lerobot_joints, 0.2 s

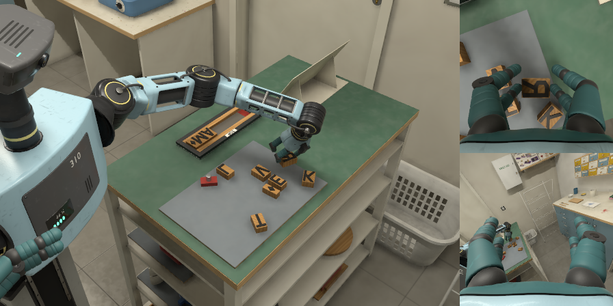R joints 27 53 42 128 -70 82 -70, 368 -274 550, 66 75 -10, 68 -65 -34, 112, tips 19 -66 131, 19 66 131, -19 66 131, -19 -66 131. L joints 54 66 -62 64 -120 99 44, 407 596 75, -35 31 -88, 67 75 0, 45, tips 18 31 131, 19 -31 131, -19 -32 131, -19 31 131. Torso joints 782. Base. Camera 659 -486 1032, -28 70 -66, 93 37 0
{"right_j1.pos": 27.1, "right_j2.pos": 52.6, "right_j3.pos": 42.0, "right_j4.pos": 128.1, "right_j5.pos": -69.6, "right_j6.pos": 82.2, "right_j7.pos": -70.4, "right_grip.pos": 100, "right_thumb_x.pos": 18.6, "right_thumb_y.pos": -65.8, "right_thumb_z.pos": 131.2, "right_index_x.pos": 18.6, "right_index_y.pos": 65.7, "right_index_z.pos": 131.2, "right_middle_x.pos": -18.6, "right_middle_y.pos": 65.7, "right_middle_z.pos": 131.2, "right_ring_x.pos": -18.6, "right_ring_y.pos": -65.7, "right_ring_z.pos": 131.2, "left_j1.pos": 54.0, "left_j2.pos": 66.1, "left_j3.pos": -61.6, "left_j4.pos": 64.2, "left_j5.pos": -120.4, "left_j6.pos": 98.6, "left_j7.pos": 44.3, "left_grip.pos": 40, "left_thumb_x.pos": 18.2, "left_thumb_y.pos": 30.9, "left_thumb_z.pos": 131.3, "left_index_x.pos": 18.6, "left_index_y.pos": -30.6, "left_index_z.pos": 130.8, "left_middle_x.pos": -18.6, "left_middle_y.pos": -32.4, "left_middle_z.pos": 131.4, "left_ring_x.pos": -18.6, "left_ring_y.pos": 31.0, "left_ring_z.pos": 131.4, "t1.pos": 782.1, "forward.pos": 0.0, "left.pos": 0.0, "turn_left.pos": 0.0}

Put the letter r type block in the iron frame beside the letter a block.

{"right_j1.pos": 27.2, "right_j2.pos": 52.6, "right_j3.pos": 42.0, "right_j4.pos": 128.1, "right_j5.pos": -69.5, "right_j6.pos": 82.3, "right_j7.pos": -70.4, "right_grip.pos": 100, "right_thumb_x.pos": 18.6, "right_thumb_y.pos": -65.8, "right_thumb_z.pos": 131.2, "right_index_x.pos": 18.6, "right_index_y.pos": 65.7, "right_index_z.pos": 131.2, "right_middle_x.pos": -18.6, "right_middle_y.pos": 65.7, "right_middle_z.pos": 131.2, "right_ring_x.pos": -18.6, "right_ring_y.pos": -65.7, "right_ring_z.pos": 131.2, "left_j1.pos": 49.6, "left_j2.pos": 77.8, "left_j3.pos": -61.6, "left_j4.pos": 77.9, "left_j5.pos": -116.6, "left_j6.pos": 95.3, "left_j7.pos": 39.1, "left_grip.pos": 40, "left_thumb_x.pos": 18.2, "left_thumb_y.pos": 30.7, "left_thumb_z.pos": 130.5, "left_index_x.pos": 18.6, "left_index_y.pos": -30.5, "left_index_z.pos": 130.3, "left_middle_x.pos": -18.6, "left_middle_y.pos": -28.4, "left_middle_z.pos": 131.4, "left_ring_x.pos": -18.6, "left_ring_y.pos": 28.3, "left_ring_z.pos": 131.1, "t1.pos": 782.1, "forward.pos": 0.0, "left.pos": 0.0, "turn_left.pos": 0.0}
